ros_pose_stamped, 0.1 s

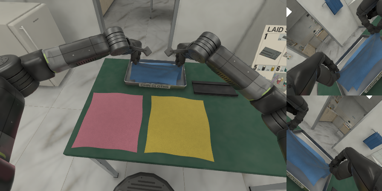R 620 -109 120, 22 0 -97, 96 16 22, 0, tips 16 36 123, 24 46 124, 6 44 123, -10 43 56, -22 42 51. L 625 95 121, 22 0 -97, -94 26 -22, 0, tips 18 -30 123, 22 -44 123, 5 -41 122, -10 -43 56, -22 -42 51. Base. Head 6 49. Camera 95 8 516, 62 6 -78, 10 -100 0
right_pose: {position: {x: 0.6205, y: -0.1094, z: 0.1201}, orientation: {x: 0.644, y: 0.757, z: 0.073, w: 0.085}}
right_gripper: {position: 0.0000}
right_thumb: {thumb_x: 0.0160, thumb_y: 0.0359, thumb_z: 0.1234}
right_index: {index_x: 0.0240, index_y: 0.0455, index_z: 0.1241}
right_middle: {middle_x: 0.0059, middle_y: 0.0438, middle_z: 0.1233}
right_ring: {ring_x: -0.0104, ring_y: 0.0433, ring_z: 0.0560}
right_little: {little_x: -0.0221, little_y: 0.0417, little_z: 0.0507}
left_pose: {position: {x: 0.6247, y: 0.0948, z: 0.1208}, orientation: {x: -0.604, y: 0.789, z: -0.067, w: 0.091}}
left_gripper: {position: 0.0000}
left_thumb: {thumb_x: 0.0177, thumb_y: -0.0300, thumb_z: 0.1234}
left_index: {index_x: 0.0221, index_y: -0.0436, index_z: 0.1232}
left_middle: {middle_x: 0.0054, middle_y: -0.0407, middle_z: 0.1218}
left_ring: {ring_x: -0.0104, ring_y: -0.0432, ring_z: 0.0556}
left_little: {little_x: -0.0221, little_y: -0.0419, little_z: 0.0506}
base: {forward: 0.0000, left: 0.0000, turn_left: 0.000}
head: {pan: 0.098, tilt: 0.850}

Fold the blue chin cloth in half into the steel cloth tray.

right_pose: {position: {x: 0.6215, y: -0.1094, z: 0.1188}, orientation: {x: 0.644, y: 0.757, z: 0.073, w: 0.085}}
right_thumb: {thumb_x: 0.0198, thumb_y: 0.0682, thumb_z: 0.1074}
right_index: {index_x: 0.0177, index_y: 0.0317, index_z: 0.1172}
right_middle: {middle_x: 0.0037, middle_y: 0.0311, middle_z: 0.1148}
right_ring: {ring_x: -0.0107, ring_y: 0.0428, ring_z: 0.0557}
right_little: {little_x: -0.0217, little_y: 0.0417, little_z: 0.0507}
left_pose: {position: {x: 0.6258, y: 0.0949, z: 0.1194}, orientation: {x: -0.605, y: 0.788, z: -0.067, w: 0.091}}
left_thumb: {thumb_x: 0.0187, thumb_y: -0.0610, thumb_z: 0.1103}
left_index: {index_x: 0.0178, index_y: -0.0308, index_z: 0.1160}
left_middle: {middle_x: 0.0038, middle_y: -0.0312, middle_z: 0.1152}
left_ring: {ring_x: -0.0106, ring_y: -0.0434, ring_z: 0.0555}
left_little: {little_x: -0.0217, little_y: -0.0418, little_z: 0.0506}
base: {forward: 0.0001, left: 0.0000, turn_left: 0.000}
head: {pan: 0.101, tilt: 0.849}
